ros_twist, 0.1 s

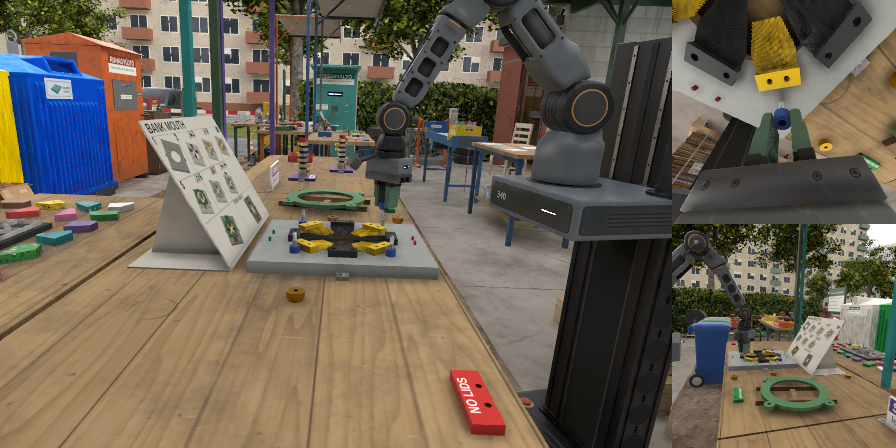R 459 -74 90, 1 0 -100, 54 -84 0, 18. Base. Camera 780 882 302, -20 -94 -26, -98 20 3

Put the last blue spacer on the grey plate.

twist: {linear: {x: 0.001, y: 0.000, z: -0.020}, angular: {x: 0.00, y: 0.00, z: 0.00}}
gripper: {position: 0.010}
cmd_vel: {linear: {x: 0.000, y: 0.000}, angular: {z: 0.00}}
